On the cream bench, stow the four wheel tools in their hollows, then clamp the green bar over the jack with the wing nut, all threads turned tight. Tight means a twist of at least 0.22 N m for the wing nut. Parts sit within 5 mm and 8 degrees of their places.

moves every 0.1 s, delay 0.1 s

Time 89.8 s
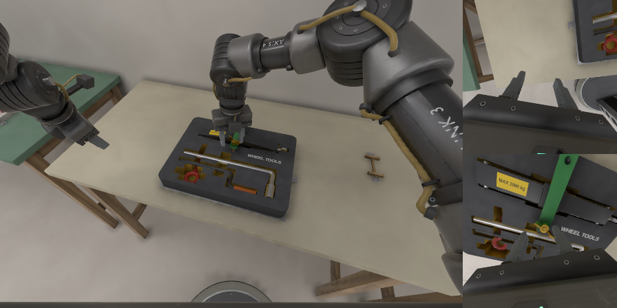C551 R502619365500600501596500530050e548524330 L412594349494593537574529439058e366512294 E500550

R481500492499484499500
R481500502500484500500
R485499509500483501500
R493499515500483501500e489508499
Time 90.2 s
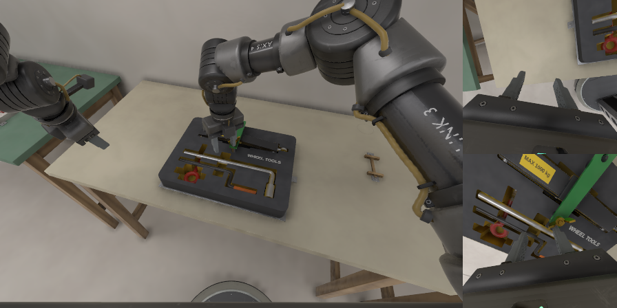C551 R495620363501600501586499551050e540524328 L412594349494593537574529439058e367512294 E500550

R502500518500484500500e496511501
R512501515500484500500e504507503
R520501510500483500500e514500504
R525500502500484500500
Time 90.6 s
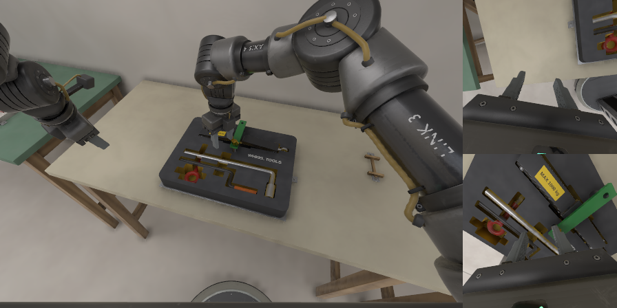C551 R497619369500600500571500571049e542527329 L412594349494593537574529439058e367512294 E500550

R525500494500484500500
R521500486500484500500
R515500480501484500500
R505500477500484500500
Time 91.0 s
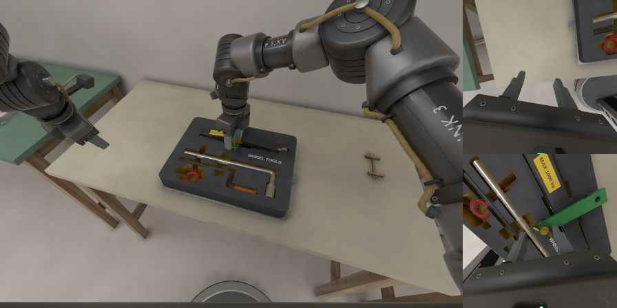C551 R506619366500600500552500586050e552522330 L412594349494593537574529439058e367512294 E500550

R496499478500483500500
R488499484499484499500
R483500491499484500500
R483500501500483500500
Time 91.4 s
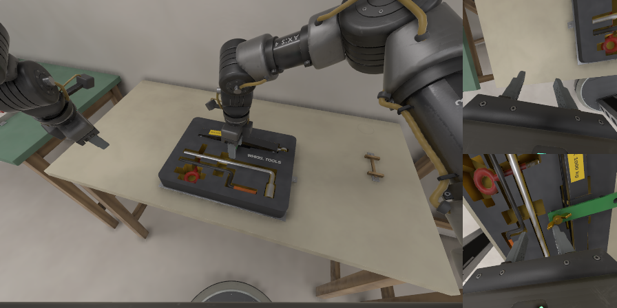C551 R504619359500600500530499595050e550520329 L412594349494593537574529439058e366512294 E500550

R486499510500483500500
R493499517500483500500e488508500
R501500521500483501500e498511503
R511501520500484501500e506509504
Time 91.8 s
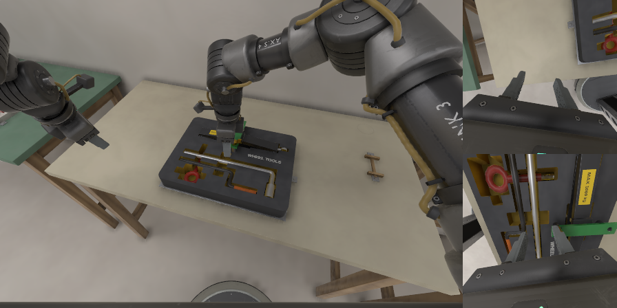C551 R500619363501600500506500600049e546522329 L412594349494593537574529439058e367512294 E500550

R518501518501483500500e511503503
R524501509501484500500
R525500501500485500500
R517501500500491500500
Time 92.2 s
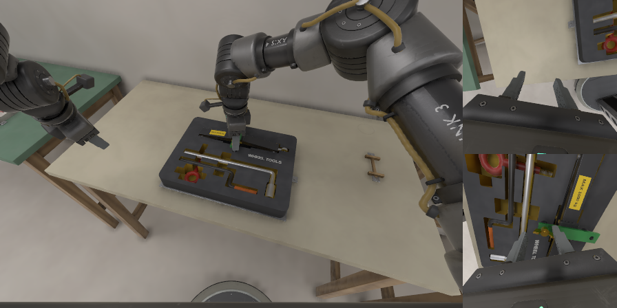C551 R507620368500600500482500598050e552522330 L412594349494593537574529439058e367512294 E500550

R506502504e502505502
R490506506e490513502
R481509508e481517501
R485507505
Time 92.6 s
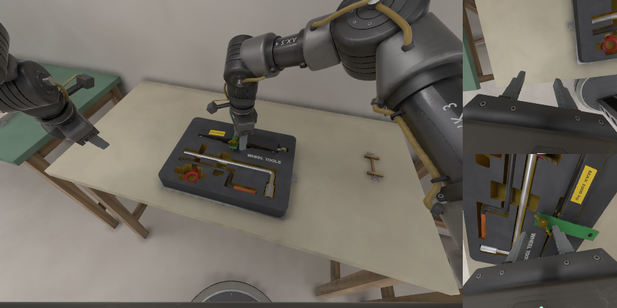C551 R507621370500600500477500597050e548526331 L412594349494593537574529439058e366512294 E500550

hold
R501500499
hold
R500500500500499500500
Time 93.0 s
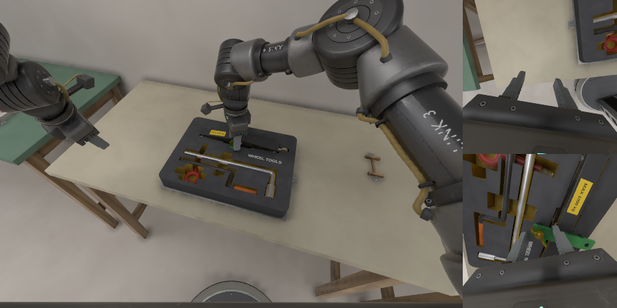C551 R505623371500600500477500597050e547527331 L412594349494593537574529439058e367512294 E500550

hold
R499500500500500500460
R501500499500500500460
R502499498500500500460
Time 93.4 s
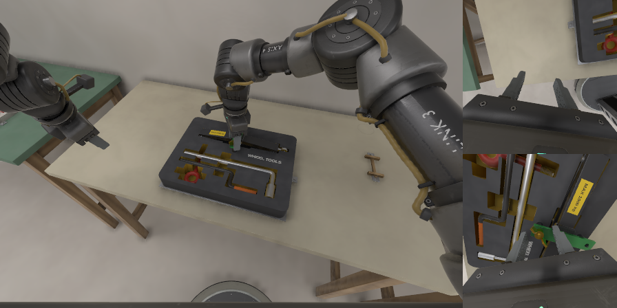C551 R505623370500600500476500597043e548527330 L412594349494593537574529439058e367512294 E500550

R501499499500500500464
R500500499
R500500499
hold
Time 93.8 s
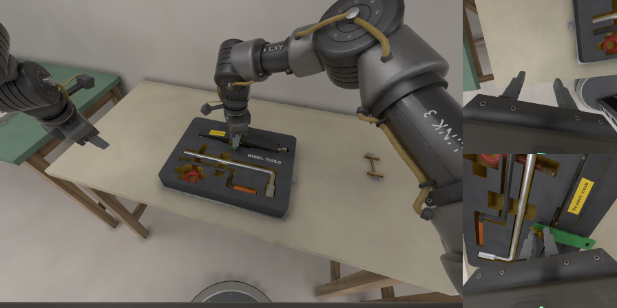C551 R505622370500600500476500597016e547527330 L412594349494593537574529439058e367512294 E500550

hold
hold
R500500499500518500500
R500500499500536500500
R500500499500544500500
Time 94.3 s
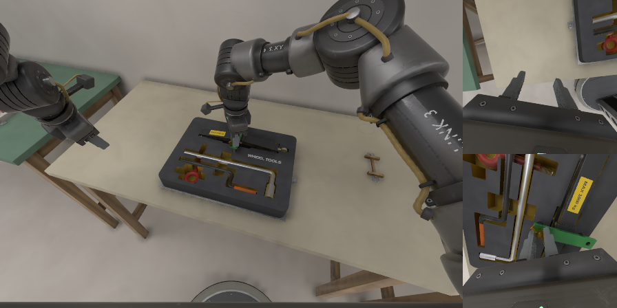C551 R505622370500600500493500600016e548528331 L412594349494593537574529439058e367512294 E500550

R500500499500546500500
R500500500500545500500
R500500500500545501500
R500500500500545501500
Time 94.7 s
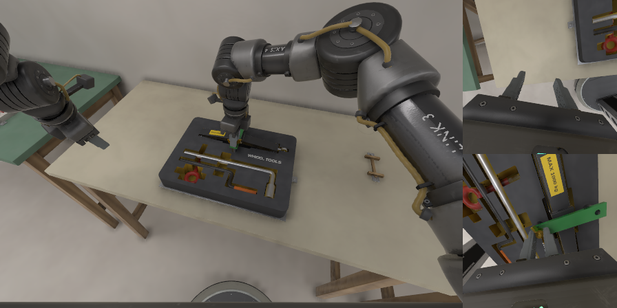C551 R505622370500600500555500584016e550533332 L412594349494593537574529439058e367512294 E500550

R500500500500545500500e503505501
R500500500500545500500
R501500500500544500500e500499500
R501500500500545500500e501498500
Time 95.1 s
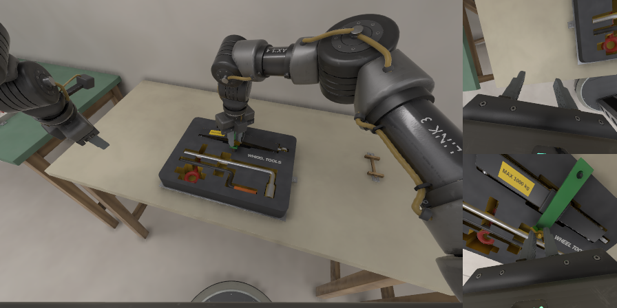C551 R505623370500600500594500533016e550535333 L412594349494593537574529439058e367512294 E500550

R501500500500545500500e501499500
R501500501500544500500e501501500
R501500501500545500500e501501500
R501500500500546500500e499499500
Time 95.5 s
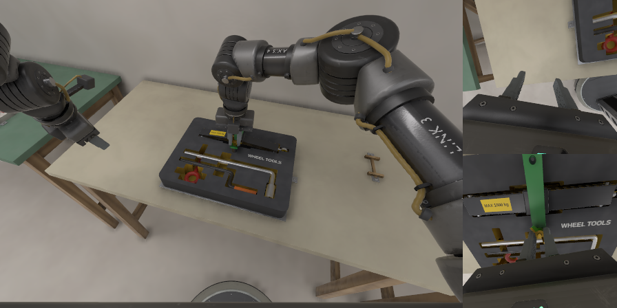C551 R505623370500600500595500470017e551535333 L412594349494593537574529439058e367512294 E500550

R501500500500545499500
R500500500500483500500e500501500
hold
R500500499
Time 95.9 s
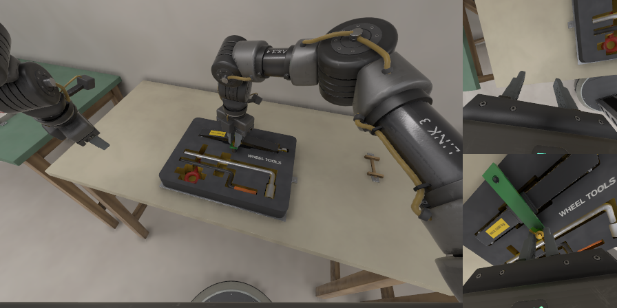C551 R505623370500600500590500457017e550535332 L412594349494593537574529439058e367512294 E500550

hold
hold
R500500499500499500540
R500500499500499500540
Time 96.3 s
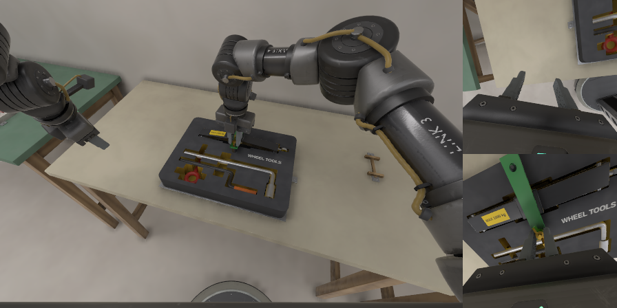C551 R505623370500600500592500460018e550535332 L412594349494593537574529439058e367512294 E500550

R500500499500499500540
R500500500500499500537
hold
hold
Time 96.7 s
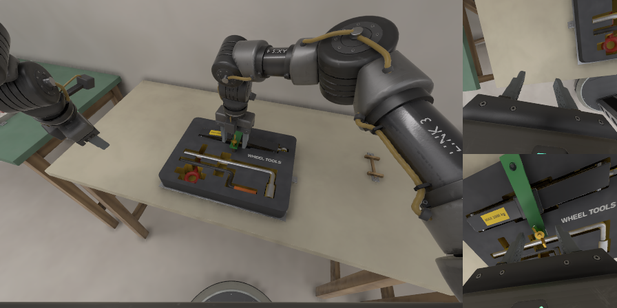C551 R505623370500600500592500461070e550535333 L412594349494593537574529439058e367512294 E500550

hold
hold
R500493499
R500482500e502483497
R506471499503500502500e516471497
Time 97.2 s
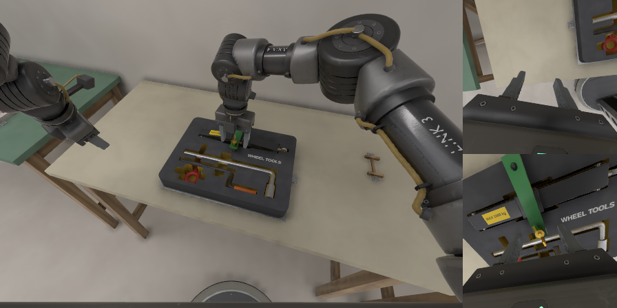C551 R505619370499600500592501461070e550532332 L412594349494593537574529439058e367512294 E500550

R516462497507500504500
R530462494510500505500
R546468491512500505500
R555478489513500504500
